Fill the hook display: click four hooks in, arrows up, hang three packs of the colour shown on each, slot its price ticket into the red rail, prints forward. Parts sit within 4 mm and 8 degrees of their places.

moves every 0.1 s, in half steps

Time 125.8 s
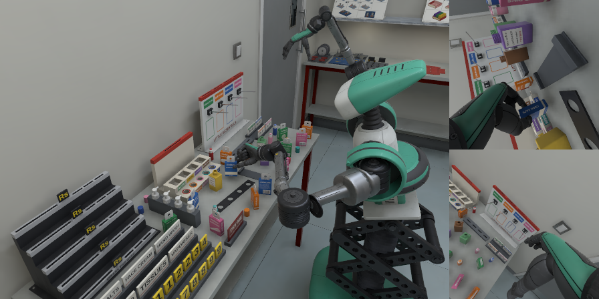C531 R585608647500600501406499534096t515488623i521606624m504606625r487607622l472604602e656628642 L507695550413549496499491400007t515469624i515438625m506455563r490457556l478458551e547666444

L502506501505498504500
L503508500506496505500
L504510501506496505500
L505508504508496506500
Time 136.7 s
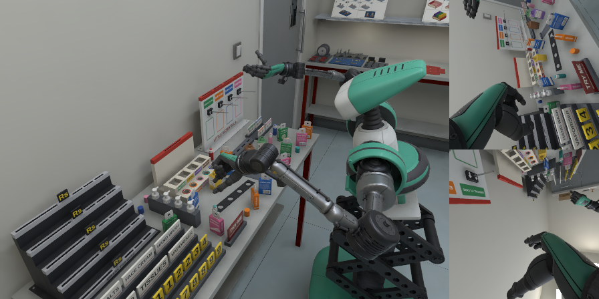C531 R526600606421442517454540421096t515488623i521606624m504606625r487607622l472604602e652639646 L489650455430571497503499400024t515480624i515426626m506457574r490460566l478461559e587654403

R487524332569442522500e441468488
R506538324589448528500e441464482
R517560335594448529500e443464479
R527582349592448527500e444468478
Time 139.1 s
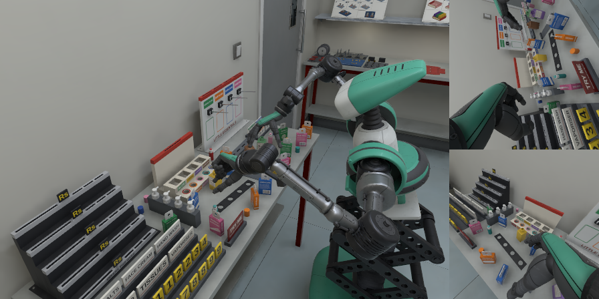C531 R535662536494590456402502518096t515488623i521606624m504606625r487607622l472604602e615616621 L489650455430571497503499400024t515480624i515426626m506457574r490460566l478461559e587654403

R499500502
hold
hold
R501500498
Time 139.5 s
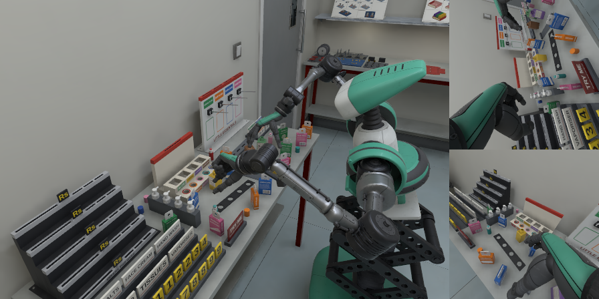C531 R535662537493591458401500517096t515488623i521606624m504606625r487607622l472604602e614615621 L489650455430571497503499400024t515480624i515426626m506457574r490460566l478461559e587654403

R501510498t500505501i500495501m500495500r500495500l500497502
R501522496
R500542490i500495501m500495500r500495500l500497502
R498558483t500505500i500495500m500495500r500495500l500496502
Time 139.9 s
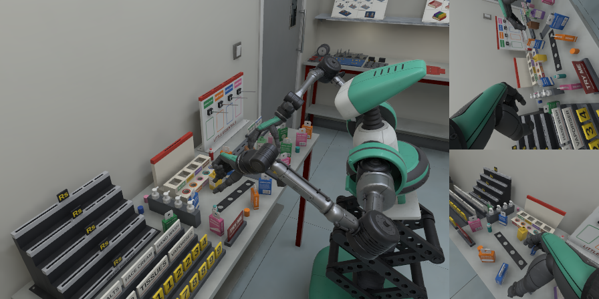C531 R535669535493591458401500517092t515493624i521600625m504601625r488601622l472601604e613616621 L490650455430571497503499400024t515480624i515426626m506457574r490460566l478461559e587654403

R497566478m500495500r500495500
R497562475t500513502i500495501m500497500l500497501
R497546480t500501500i500499500m500498500l500501500
R500528487500502500500i500501500l500499500
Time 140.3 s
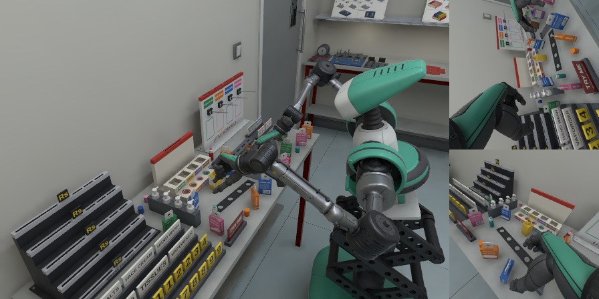C531 R534680531493590458401500517080t515501625i521595626m504597625r488597622l472599605e607619618 L489650455430571497503499400024t515480624i515426626m506457574r490460566l478461559e587654403

R501512496
R501504498i500501500
hold
Rl500501500
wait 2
Rl501499501
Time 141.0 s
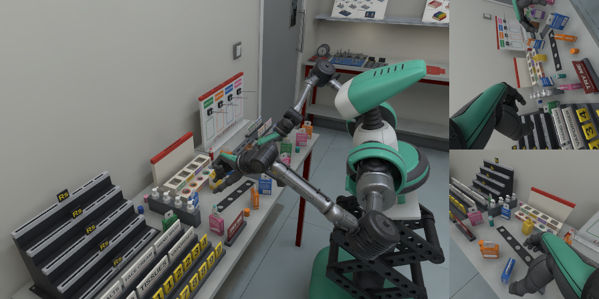C531 R534681530493591458402500517084t515497624i521596626m504596625r488597622l472598606e606619617 L489650455430571497503499400024t515480624i515426626m506457574r490460566l478461559e587654403

hold
Rl500499500
hold
R501502498t500504500i500499500m500497500r500497500l500498501
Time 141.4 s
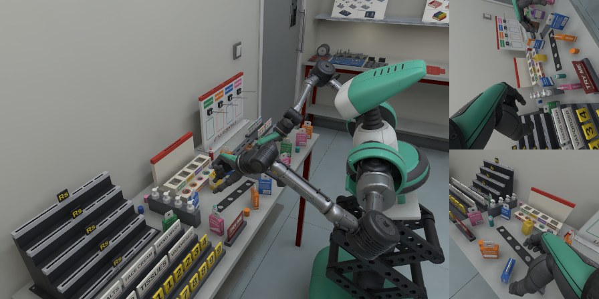C531 R534681530493591458402500518084t515497624i521596626m504596625r488597622l473594607e606619617 L489650455430571497503499400024t515480624i515426626m506457574r490460566l478461559e587654403

R503520490502500501500t500509500i500493500m500492500r500492500l500494502
R503540480t500513500i500489500m500488500r500488500l500489502
R503556470500500503500t500512500i500490500m500488500r500488500l500489501
R503558467500498503500t500512500i500490500m500488500r500488500l500489500
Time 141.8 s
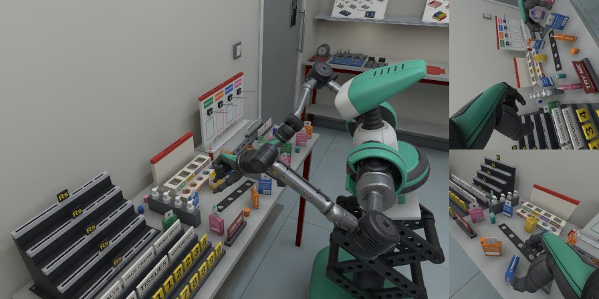C531 R534686527492591459402500517065t515508624i521588626m504587625r488587622l473585610e602621614 L490650455430571497503499400024t515480624i515426626m506457574r490460566l478461559e587654403

R502546474t500510500i500489500m500489500r500489500l500497500
R500530487502500501500t500503500i500490500m500495500r500495500l500496500
R501518496t500498500i500500499m500499500r500496500
R501512498t500503500i500499500l500497500
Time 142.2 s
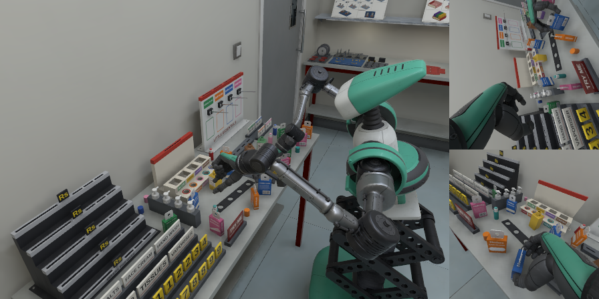C531 R534695523492591459401498517048t515515625i521578626m504576625r488576622l473578609e598624611 L489650455430571497503499400024t515480624i515426626m506457574r490460566l478461559e587654403

Rt500510499i500498499m500499499
Rt500512498i500494499m500498499
Rt500509498
Rt501510498i500491499m500495499r500497500l500498500
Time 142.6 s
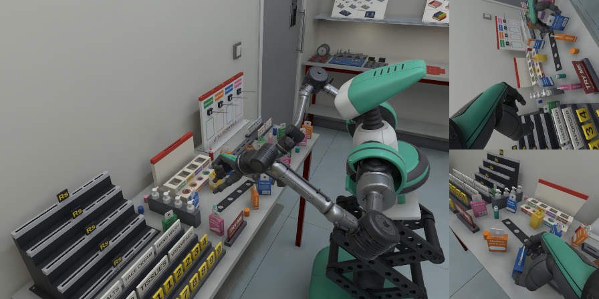C531 R534696523492591459401498517046t515517624i521579625m504577625r488574622l473576610e598625611 L489650455430571497503499400024t515480624i515426626m506457574r490460566l478461559e587654403

R500498500t501510499
R500492500
R500484500e507486498
R500464500
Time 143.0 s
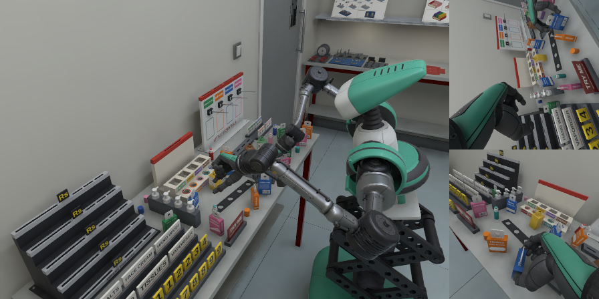C531 R534695523492591459401498517046t515517624i521578625m504576625r488571622l473574610e598624611 L489650455430571497503499400024t515480624i515426626m506457574r490460566l478461559e587654403

R500444500
R500420500
R500408503500502500500
R501408518500508500500
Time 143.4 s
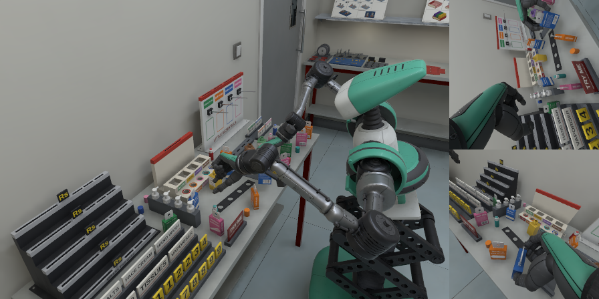C531 R534680523491591459402498517046t515517624i521578625m504576625r488571622l473574610e603618612 L489650455430571497503499400024t515480624i515426626m506457574r490460566l478461559e587653403

R503422535500516500500e539470515
R504446561500528500500e544474521
R504470584500538500500e546480525
R505486602500546500500
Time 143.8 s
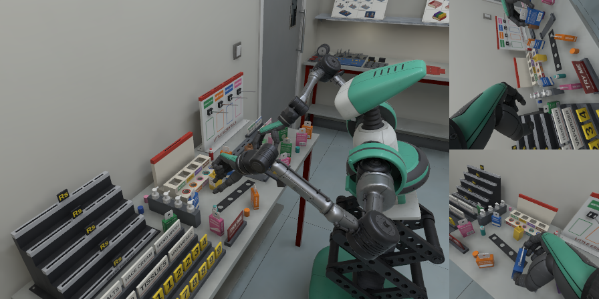C531 R534668535484591461406498535046t515517624i521578625m504576625r488571622l473574610e612613616 L489650455430571497503499400024t515480624i515426626m506457574r490460566l478461559e587654403

R506492608501552498500
R507496610501554498500
R505496609501552498500t502511499e527514533
R505498609501552498500
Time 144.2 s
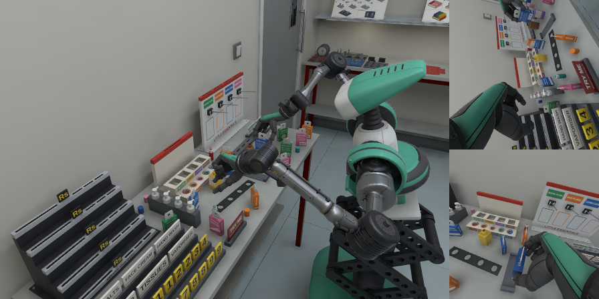C531 R535667558471591469425499567046t515517624i521578625m504576625r488571622l473574610e620613623 L490650455430571497503499400024t515480624i515426626m506457574r490460566l478461559e587654403

R505498609501552498500
R504496611503552500500
R505496609502554501500e513522525
R505496609500554500500
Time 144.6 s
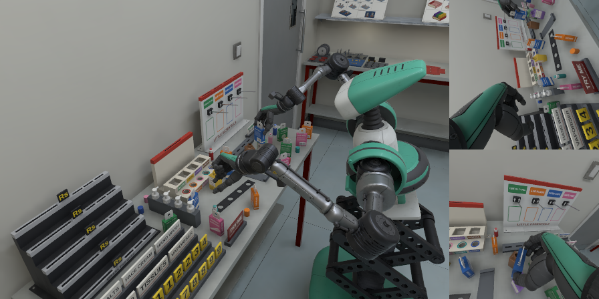C531 R535666578463591480451499587046t516517624i521578625m504576625r488571622l473574610e624616628 L489650455430571497503499400024t515480624i515426626m506457574r490460566l478461559e587654403

R504498611501554498500
R501496611501552498500
R502496610503552500500
R503496608503552500500
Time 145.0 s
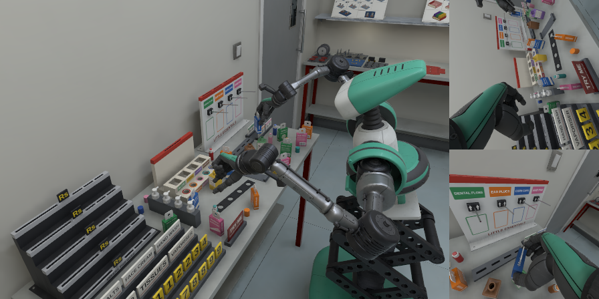C531 R535665604458591496491500600046t516517624i521578625m504576625r488571622l473574610e626619631 L489650455430571497503499400024t515480624i515426626m506457574r490460566l478461559e587654403

R503498608501554498500e497502500
R502496610500554500500e494502498
R501496608502552501500e488502496
R496496605503548500500
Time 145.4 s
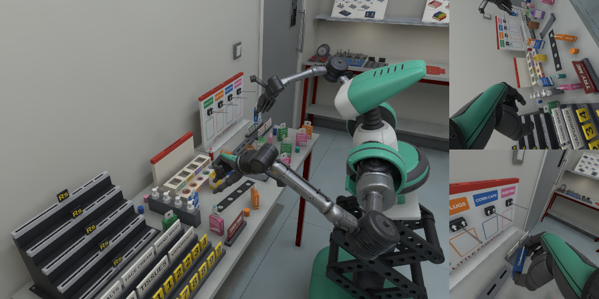C531 R535665628460591511528501596046t516517624i521578625m504576625r488571622l473574610e625620631 L489650455430571497503499400024t515480624i515426626m506457574r490460566l478461559e587654403

R490498596503544500500
R482500579500534500500
R477502560500522500500
R475502536502510501500
